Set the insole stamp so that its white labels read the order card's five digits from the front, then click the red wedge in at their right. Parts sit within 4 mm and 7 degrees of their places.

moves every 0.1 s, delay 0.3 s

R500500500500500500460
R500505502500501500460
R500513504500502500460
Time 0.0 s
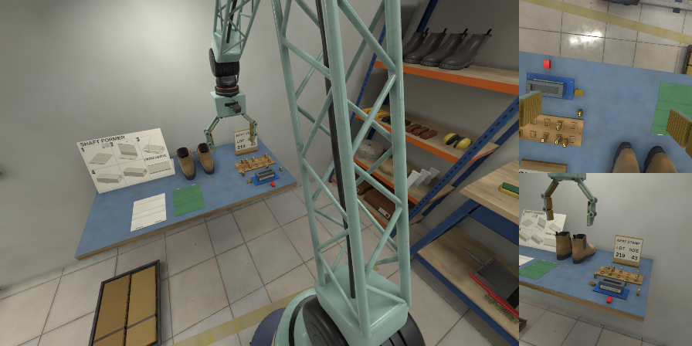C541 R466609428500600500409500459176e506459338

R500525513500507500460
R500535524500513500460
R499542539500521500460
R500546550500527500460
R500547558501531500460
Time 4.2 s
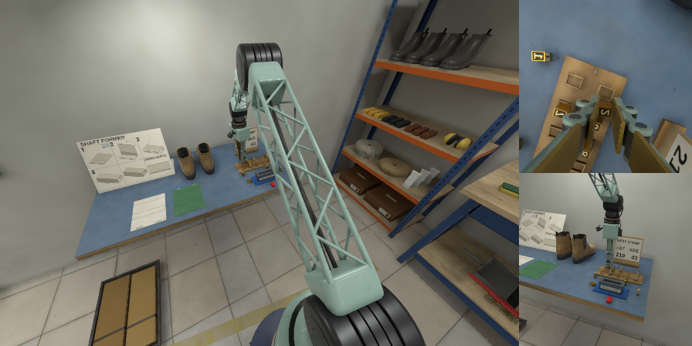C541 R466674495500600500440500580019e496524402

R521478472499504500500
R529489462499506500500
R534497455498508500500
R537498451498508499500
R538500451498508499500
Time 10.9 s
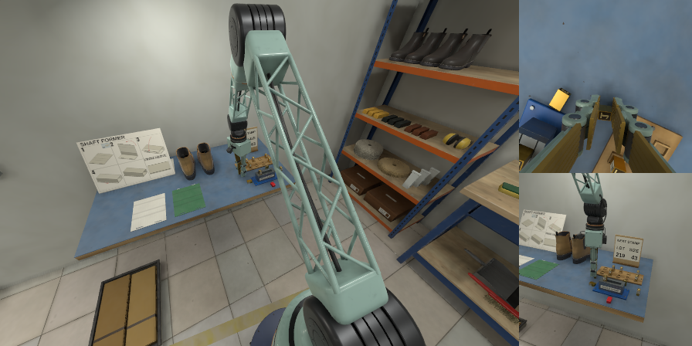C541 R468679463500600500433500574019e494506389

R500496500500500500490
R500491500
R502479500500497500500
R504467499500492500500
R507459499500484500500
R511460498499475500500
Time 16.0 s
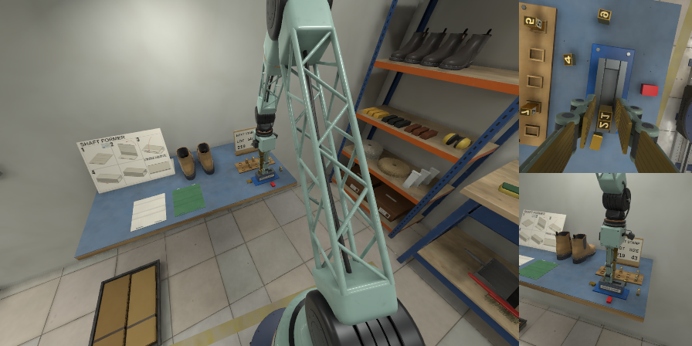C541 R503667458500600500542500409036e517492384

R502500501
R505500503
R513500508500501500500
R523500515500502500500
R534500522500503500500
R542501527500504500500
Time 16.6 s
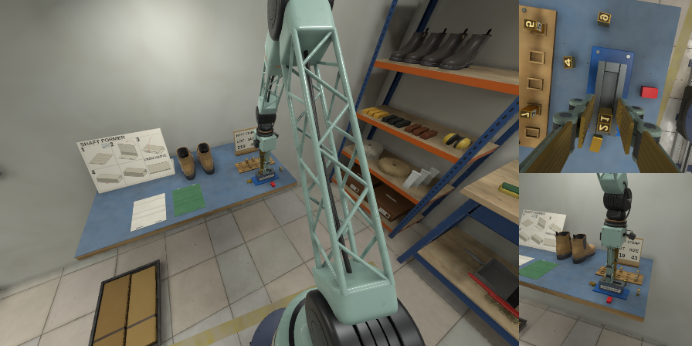C541 R504667459500600500542500409036e517492384

R546500529500504500500
R545501529501504500500
R538504524501504499500
R529506519501503499500
R517508512
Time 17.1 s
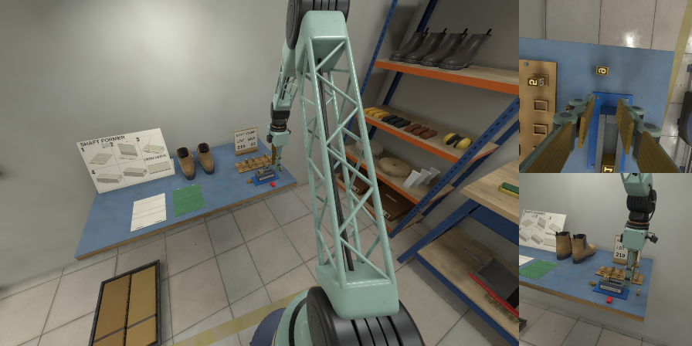C541 R524667471499600499536499407036e529497390

R509509505
hold
hold
R499500500
hold
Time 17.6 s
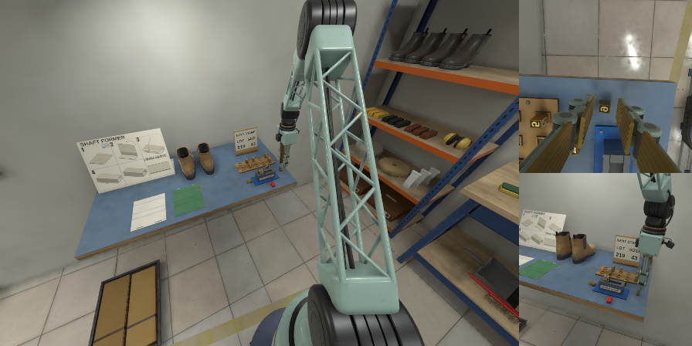C541 R535671478499600499533500406036e537503395

hold
hold
R500502501
R500506501
R500513501
R500518501
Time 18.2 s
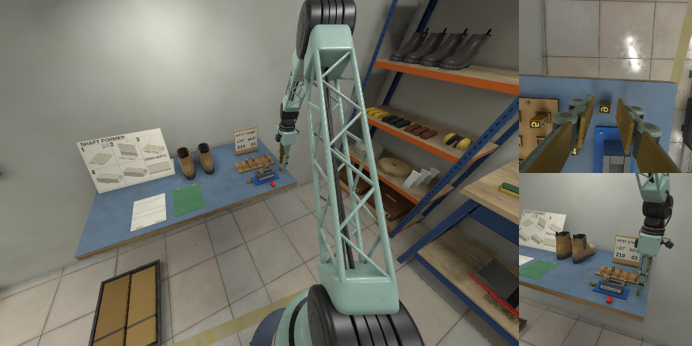C541 R535671478500600500533500406036e537503395

R500516500
R500510500
hold
hold
hold
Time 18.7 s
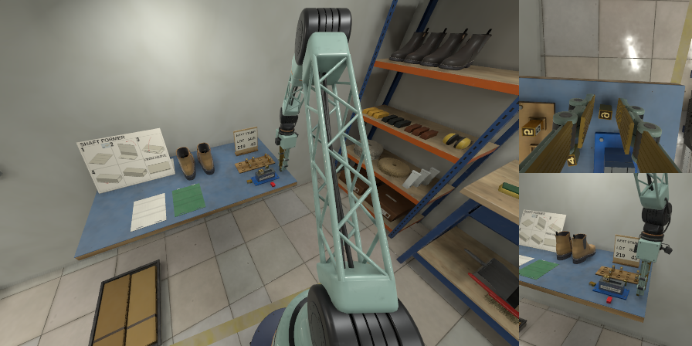C541 R535678479500600500533500406036e537507398

hold
R500500500500500500476
R500500500
hold
hold
hold
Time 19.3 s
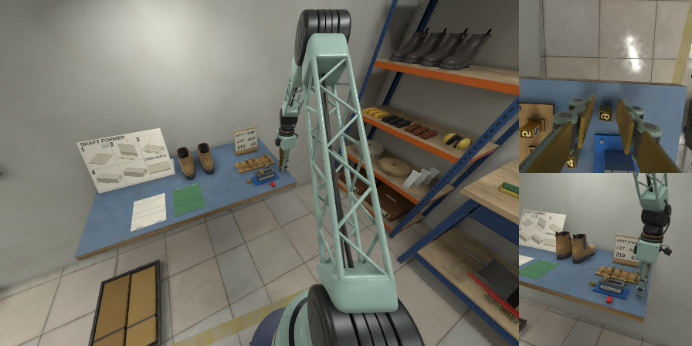C541 R535678479500600500533500406036e536508398

hold
hold
R500497500500500500490
R499491499
R496478497
R490466493500499500500
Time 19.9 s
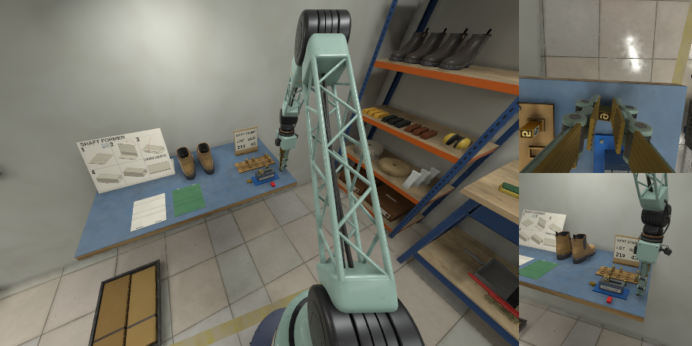C541 R535678479500600500533500406019e537508398

R479459485500498500500
R468461478499497500500
R458472472498496500500
R454484469498495500500
R458495472498496500500
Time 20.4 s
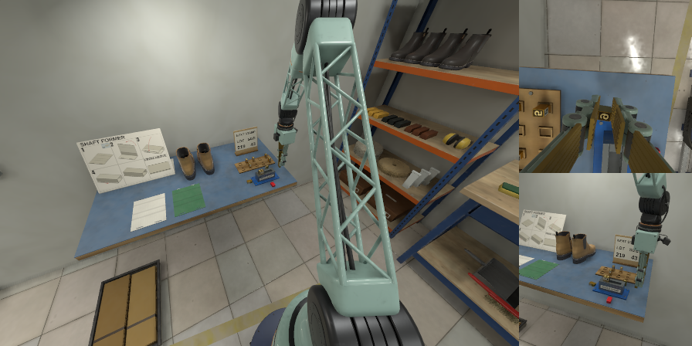C541 R530666476500600501534501406019e534498391

R467498477499497501500
R479501486498498501500
R490501493
R497501498
hold
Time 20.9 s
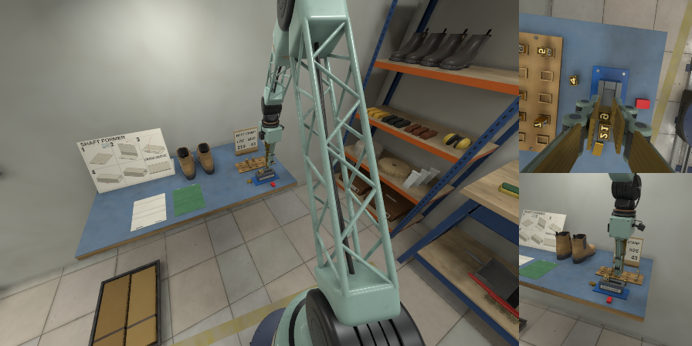C541 R509658461501600501541501409019e520487379

hold
hold
R500502500
R500506500
R499511500
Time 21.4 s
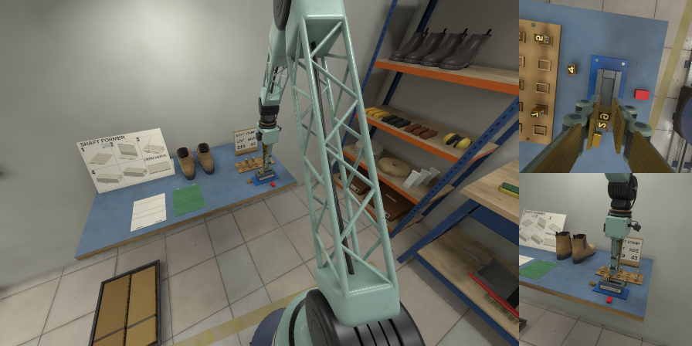C541 R507658460500600500541500409019e520487380

R499513499
R499513499
R499511499
R499509500
R499507499
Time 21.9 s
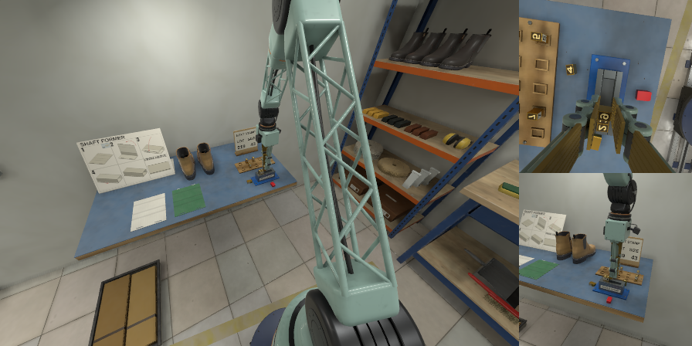C541 R507662460500600499541499409019e520489382

R499506499
R499506500
hold
R500501500
hold
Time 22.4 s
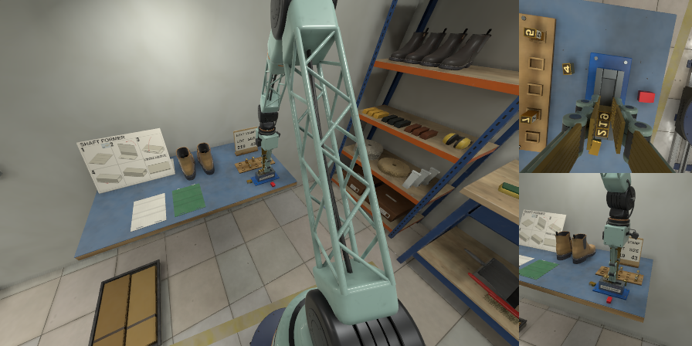C541 R506666459500600500541500409019e519492384

hold
R500500500500500500517
hold
hold
hold
